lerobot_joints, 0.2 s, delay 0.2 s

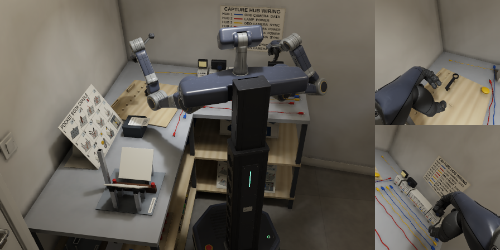R joints 65 75 -23 126 69 -111 30, 402 -300 380, 34 0 -94, 94 1 34, 38, tips 15 20 124, 24 73 125, 7 73 125, -10 40 66, -22 39 60. L joints 32 70 -2 78 25 -104 22, 601 386 349, 25 -37 -89, -88 -47 -6, 38, tips 15 -21 125, 23 -73 126, 6 -74 125, -10 -40 66, -21 -39 59. Torso joints 558. Base. Camera -1280 426 1260, 80 -11 -60, -17 -98 -5
{"right_j1.pos": 64.7, "right_j2.pos": 74.6, "right_j3.pos": -23.0, "right_j4.pos": 125.5, "right_j5.pos": 69.0, "right_j6.pos": -111.4, "right_j7.pos": 29.9, "right_grip.pos": 40, "right_thumb_x.pos": 15.1, "right_thumb_y.pos": 20.3, "right_thumb_z.pos": 124.3, "right_index_x.pos": 23.7, "right_index_y.pos": 73.3, "right_index_z.pos": 125.4, "right_middle_x.pos": 6.7, "right_middle_y.pos": 73.4, "right_middle_z.pos": 125.0, "right_ring_x.pos": -9.9, "right_ring_y.pos": 40.0, "right_ring_z.pos": 65.8, "right_little_x.pos": -21.5, "right_little_y.pos": 38.8, "right_little_z.pos": 59.5, "left_j1.pos": 31.8, "left_j2.pos": 70.0, "left_j3.pos": -2.0, "left_j4.pos": 78.1, "left_j5.pos": 25.2, "left_j6.pos": -103.6, "left_j7.pos": 21.9, "left_grip.pos": 39, "left_thumb_x.pos": 14.7, "left_thumb_y.pos": -20.5, "left_thumb_z.pos": 124.5, "left_index_x.pos": 23.2, "left_index_y.pos": -73.2, "left_index_z.pos": 125.8, "left_middle_x.pos": 6.2, "left_middle_y.pos": -73.6, "left_middle_z.pos": 125.1, "left_ring_x.pos": -9.6, "left_ring_y.pos": -39.7, "left_ring_z.pos": 65.9, "left_little_x.pos": -21.1, "left_little_y.pos": -38.6, "left_little_z.pos": 59.1, "t1.pos": 558.1, "forward.pos": 0.0, "left.pos": 0.0, "turn_left.pos": 0.0}

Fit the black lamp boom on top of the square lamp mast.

{"right_j1.pos": 64.7, "right_j2.pos": 74.7, "right_j3.pos": -23.0, "right_j4.pos": 125.5, "right_j5.pos": 69.0, "right_j6.pos": -111.5, "right_j7.pos": 29.9, "right_grip.pos": 39, "right_thumb_x.pos": 15.2, "right_thumb_y.pos": 20.0, "right_thumb_z.pos": 124.3, "right_index_x.pos": 23.7, "right_index_y.pos": 73.4, "right_index_z.pos": 125.3, "right_middle_x.pos": 6.7, "right_middle_y.pos": 73.4, "right_middle_z.pos": 125.0, "right_ring_x.pos": -9.9, "right_ring_y.pos": 40.1, "right_ring_z.pos": 65.7, "right_little_x.pos": -21.3, "right_little_y.pos": 38.8, "right_little_z.pos": 59.5, "left_j1.pos": 31.8, "left_j2.pos": 70.0, "left_j3.pos": -1.9, "left_j4.pos": 78.1, "left_j5.pos": 25.2, "left_j6.pos": -103.6, "left_j7.pos": 21.9, "left_grip.pos": 39, "left_thumb_x.pos": 14.8, "left_thumb_y.pos": -20.4, "left_thumb_z.pos": 124.5, "left_index_x.pos": 23.2, "left_index_y.pos": -73.2, "left_index_z.pos": 125.8, "left_middle_x.pos": 6.2, "left_middle_y.pos": -73.8, "left_middle_z.pos": 125.1, "left_ring_x.pos": -9.6, "left_ring_y.pos": -40.2, "left_ring_z.pos": 65.3, "left_little_x.pos": -20.8, "left_little_y.pos": -38.6, "left_little_z.pos": 59.0, "t1.pos": 558.1, "forward.pos": 0.0, "left.pos": 0.0, "turn_left.pos": -8.4}
